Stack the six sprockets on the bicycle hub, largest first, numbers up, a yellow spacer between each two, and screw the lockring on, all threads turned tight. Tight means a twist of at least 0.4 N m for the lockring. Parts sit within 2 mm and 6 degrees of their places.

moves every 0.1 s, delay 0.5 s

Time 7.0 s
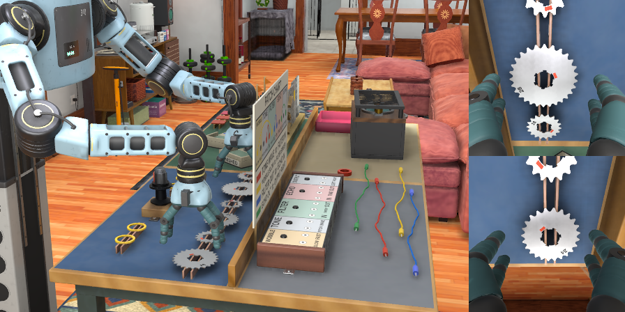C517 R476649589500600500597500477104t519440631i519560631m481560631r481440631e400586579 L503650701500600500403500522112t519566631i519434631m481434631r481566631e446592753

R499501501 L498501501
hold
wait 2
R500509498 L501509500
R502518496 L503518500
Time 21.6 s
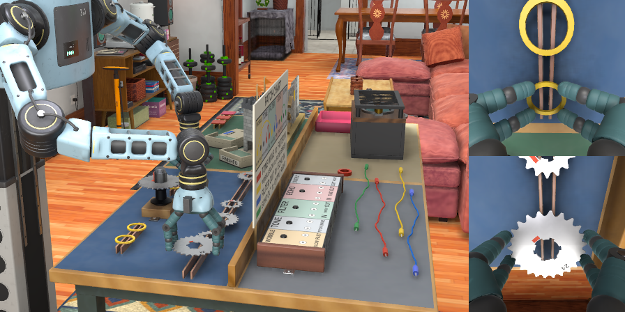C517 R477653588500600500597500477087t518449631i519552631m481552632r481448632e402587580 L465663744500600500403500523023t519519610i519480610m481479610r481521610e429567797

Ri502478501m502478501r502521501 L498480494
Ri502478501m502478501r502521501 L496471482
Ri502478501m502478501r502521501 L493466466
Ri502478501m502478501r502521501 L489466452
Ri502478501m502478501r502521501 L487468442
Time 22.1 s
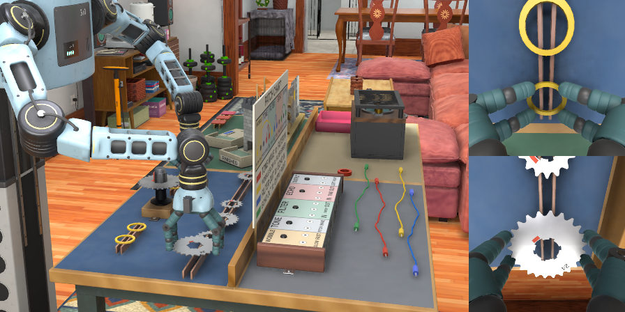C517 R477653588500600500597500477087t518449631i519552631m481552632r481448631e402587580 L465663744500600500403500523023t519519609i519480609m481479610r481521609e429567797

Ri502478501m502478501r502521501 L486470437
Ri502478501m502478501r502521501 L486470436
Ri502478501m502478501r502521501 L486470435
Ri502478501m502478501r502521501 L486471435
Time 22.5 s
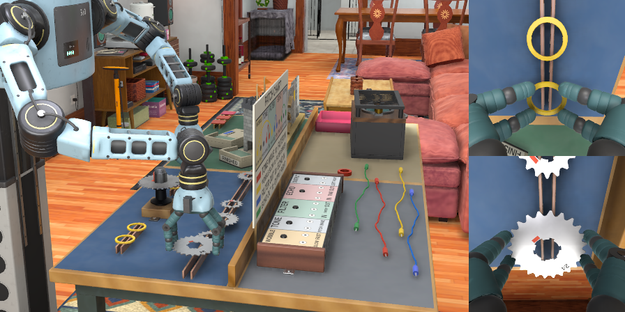C517 R477653588500600500597500477087t518449631i519552631m481552632r481448631e402587580 L464654738500600500403500523023t519519609i519480609m481479610r481521609e430566797

Ri502478501m502478501r502521501 L486472434
Rt499515501i502478501m502478501r502521501 L485476433
Ri502478501m502478501r502521501 L485481432
Ri502478501m502478501r502521501 L484487431500500500500
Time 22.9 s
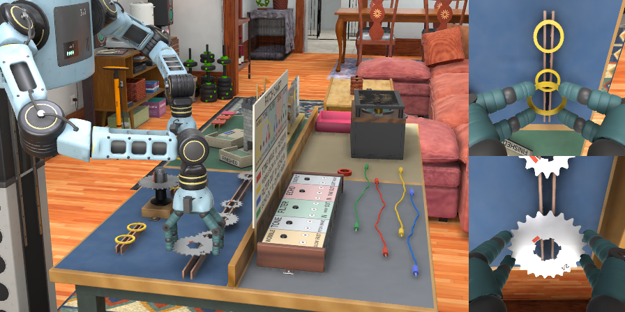C517 R477653588500600500597500477087t518449631i519552631m481552632r481448631e402587580 L460644719500600500403500523023t519519609i519480609m481479610r481521609e437575788

Ri502478501m502478501r502521501 L484493430
Ri502477501m502478501r502521501 L485500436e517508435
Ri502477501m502478501r502521501 L487509448e512502447
Ri502477501m502478501r502521501 L491512464
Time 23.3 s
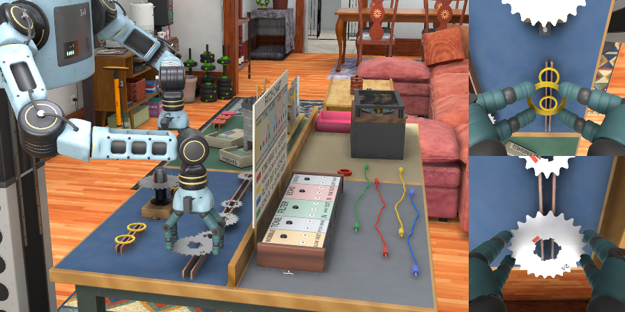C517 R477653588500600500597500477087t518449631i519552631m481552632r481448632e402587580 L456635698500600500403500523023t519519609i519480609m481479610r481521609e446584771

Ri502477500m502478500r502521500 L495511481
Ri502477500m502478500r502521500
Ri502477501m502478501r502521501
Ri502478501m502478501r502521501
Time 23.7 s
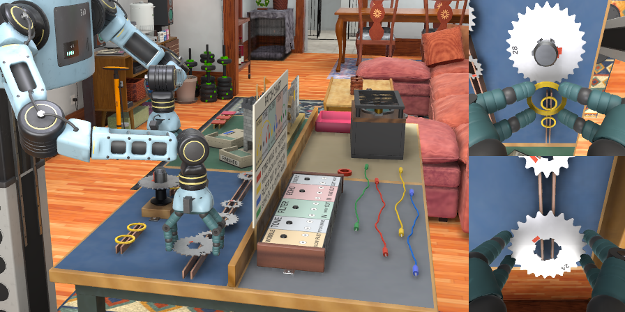C517 R477653588500600500597500477087t518449631i519552631m481553632r481448632e401587580 L452633676500600501403500523023t519519609i519480609m481479610r481521609e451588750

Ri502478501m502478501r502521501
Ri502478501m502478501r502521501
Ri502478501m502478501r502521501
Ri502477501m502478501r502521501
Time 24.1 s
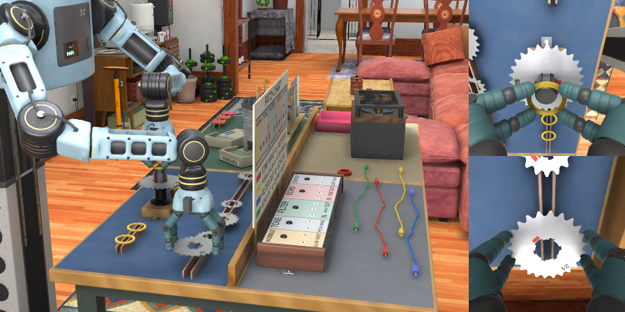C517 R477653588500600500597500477087t518449631i519552631m481552631r481448631e401587580 L450636669500600501403500523023t519519609i519480609m481479610r481521609e452588745

Ri502477501m502478501r502521501
Ri502477501m502478501r502521501
Ri502477501m502478501r502521501
Ri502477501m502478501r502521501
Ri502477501m502478501r502521501
Ri502477500m502478500r502521500
Ri502478500m502478500r502521500 L499502502
Ri502478501m502478501r502521501 L500505501
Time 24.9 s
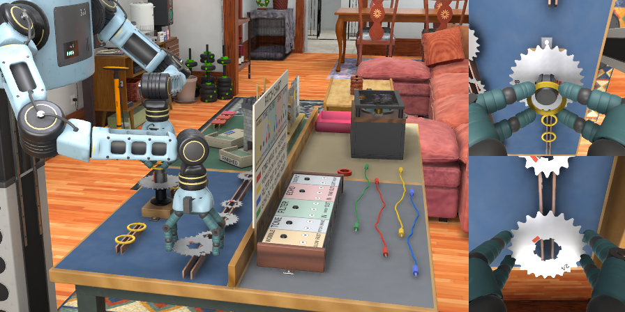C517 R477653588500600500597500477087t518449631i519552631m481553631r481449632e401587580 L450636669500600500403500523023t519519609i519480609m481479610r481521609e452588746

Ri502478501m502478501r502521501 L500510501
Ri502478501m502478501r502521501 L500513501
Ri502477501m502478501r502521501 L499514501
Ri502477501m502478501r502521501 L499511501
Ri502478501m502478501r502521501
Ri502478501m502478501r502521501
Ri502477501m502478501r502521501
Ri502477501m502478501r502521501
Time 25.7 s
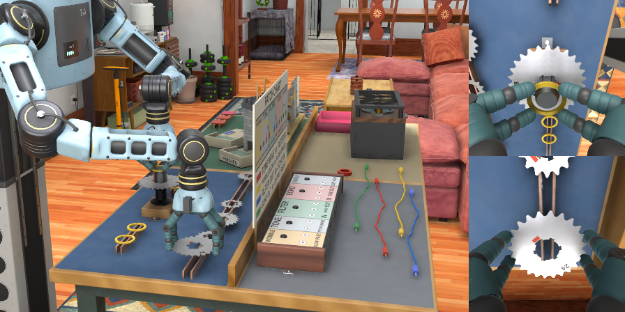C517 R477653588500600500597500477087t518449631i519552631m481553631r481448632e401587580 L450639669500600500403500523023t519519609i519480609m481479610r481521609e451589746

Ri502477501m502478501r502521501
Ri502477501m502478501r502521501 L499503501
Ri502477500m502478500r502521500 L499508501
Ri502477500m502478500r502521500 L499513502
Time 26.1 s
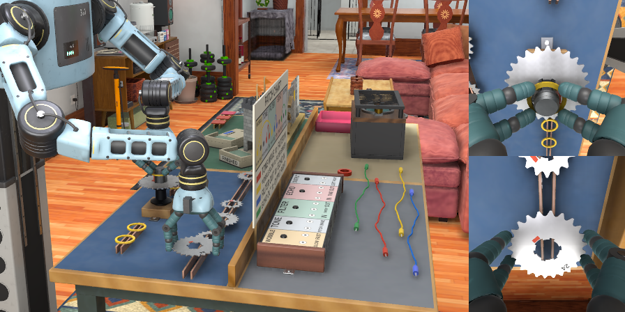C517 R477653588500600500597500477087t518449631i519552631m481553631r481449632e401587580 L450641669500600500403500523023t519519609i519480609m481479610r481521609e451589746

Ri502477501m502478501r502521501 L499516501
Ri502478501m502478501r502521501 L500515501
Ri502478501m502478501r502521501 L499510501
Ri502478501m502478501r502521501
Ri502478501m502478501r502521501
Ri502477501m502478501r502521501
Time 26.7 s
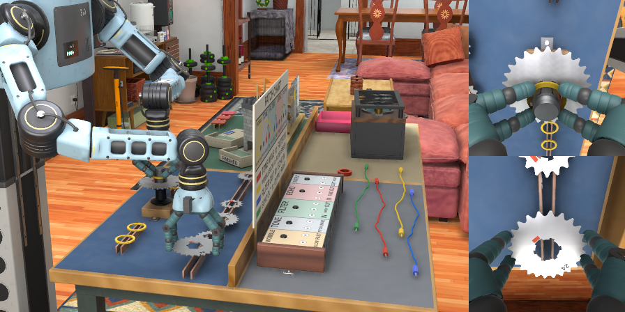C517 R477653588500600500597500477087t518449631i519552631m481553631r481449632e401587580 L450644669500600500403500523023t519519609i519480609m481479610r481521609e450590746

Ri502477501m502478501r502520501
Ri502477500m502478500r502520500 Lt500497499i500505497m500506496r500495497
Ri502478500m502478500r502521500 Lt500499500i500502499m500502499r500498499
R499499503i502478501m502478501r502521501 L500500501t500501500i500499500m500499500r500501500
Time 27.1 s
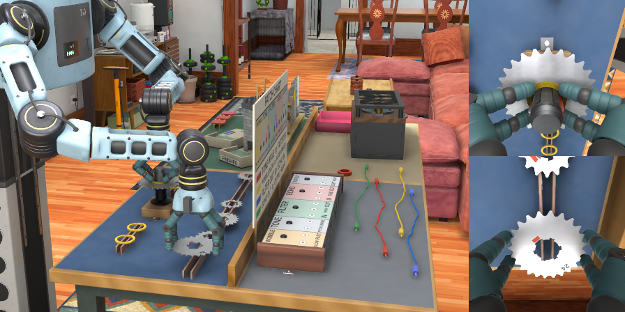C517 R477653588500600500597500477087t518449631i519552631m481553631r481449632e401587580 L450646669500600500403500523023t519519609i519480609m481479610r481521609e450590746

R495495513500496500500i502478501m502478501r502520501 L500499501t500503500i500496500m500496500r500504500
R491489526500492500500i502478501m502478501r502520501 L500496501t500505500i500495501m500495501r500505501
R486482541500487500500i502478501m502478501r502520501 L499484501t500507502i500493502m500494502r500506502
R483476553500484500500i502478501m502478501r502520501 L499471503i500495502r500504502
R480473560500482500500i502478501m502478501r502520501 L501463515
R479471562500481500500i502478501m502478501r502520501e501504504 L504465530e506488525
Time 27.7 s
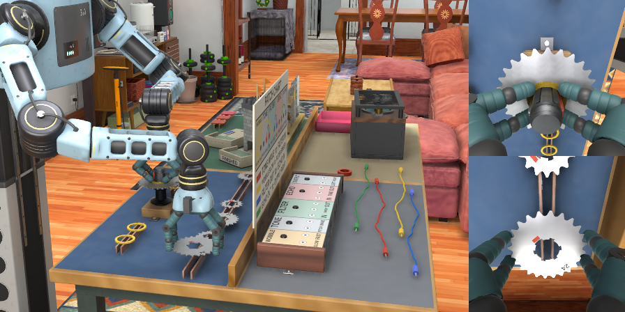C517 R477653588500600500597500477087t518449631i519552631m481553631r481449632e401587580 L450646669500600500403500523024t519520609i519480609m481479610r481521609e450590746

R479471563500481500500i501478501m501478501r501520501e507501504 L508477549e500488545
R479471564501481501500i501478501m501478501r501520501e514496504 L511490563
R479472565500481501500i501478501m501478501r501520501e521489503 L512502572
R478473565501480501500i501478501m501478501r501520501e525489506 L513509576
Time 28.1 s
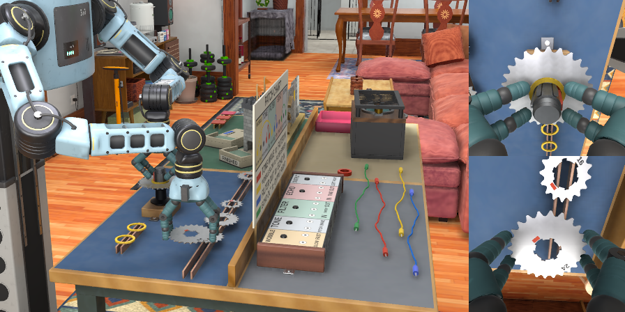C517 R474648598500600500599500488087t518449631i519552631m481553631r481448632e399587579 L450642669500600500403500523036t519526611i519474611m481474611r481526611e451589746

R478476565500480501500i501478501m501478501r501520501e529488509 L512517575
R477480565501480501500i501478501m501478501r501520501e532488514 L512523574
R477486566500480501500i501478501m501478501r501520501e534490520 L511529571
R477492567500480500500i501478501m501478501r501520501e533494526 L511534567
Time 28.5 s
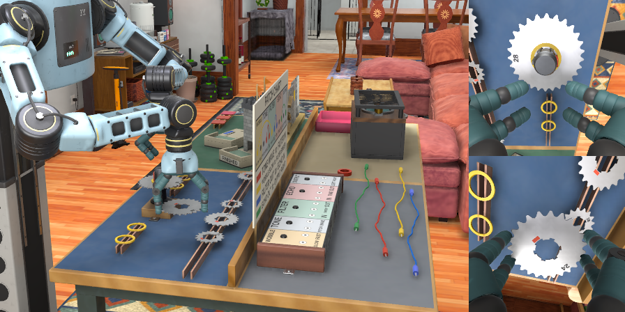C517 R467638620501600500599499511087t518449631i519552631m481553631r481448632e402587580 L453633684500600499403501523038t519527611i519473611m481473612r481527611e450584764

R477497568500480500500i501478501m501478501r501520501e535493531 L509538554501500500500
R477501566501481500500i501478501m501478501r501520501e532496535 L506539539
R481507556501484501500i501478501m501478501r501520501 L503530522
R485512542501487501500i501478501m501478501r501520501 L501518510
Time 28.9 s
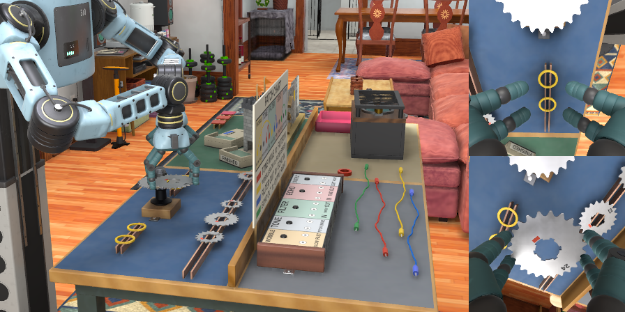C517 R460630640500600500595500532087t518449631i519552631m481553631r481448632e411584584 L457638707500600499403500523038t519527611i519473611m481473612r481527611e441575784

R490512525i501478501m501478501r501520501
Ri501478501m501478501r501520501
Rt500515501i501478501m501478501r501520501
Ri501478501m501478501r501520501
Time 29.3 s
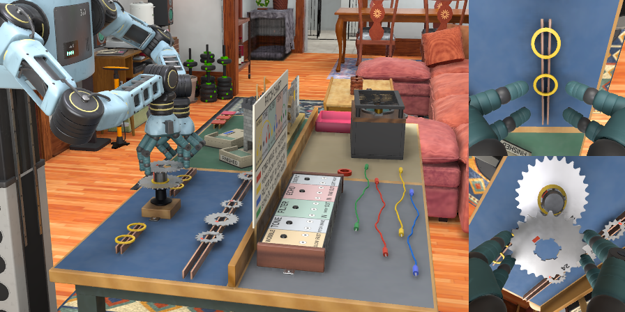C517 R453629661501600499586500552087t518449631i519552631m481553631r481448632e420583594 L460649724500600500403500523038t519527611i519473611m481473612r481527611e435571792

Ri501478501m501478501r501520501
Ri501478501m501478501r501520501
Ri501477501m501478501r501520501
Ri501477501m501478501r501520501
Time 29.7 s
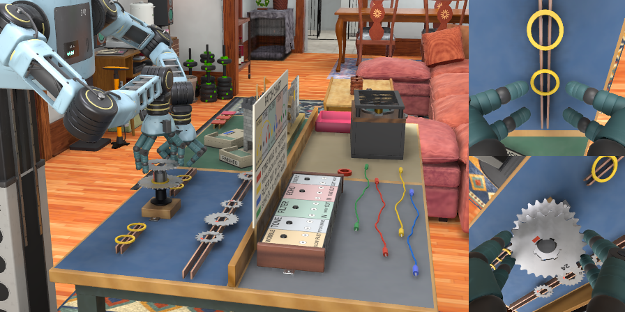C517 R450632670500600500581501559087t518449631i519552631m481553631r481448632e422584599 L460652726500600500403500523038t519527611i519473611m481473612r481527611e435571792

Ri501477501m501478501r501520501 L499500498
Ri501478501m501478501r501520501 L499500497
R499501499i501478501m501478501r501520501
Ri501477501m501478501r501520501
Ri501477501m501478501r501520501
Ri501478501m501478501r501520501
Ri501478501m501478501r501520501
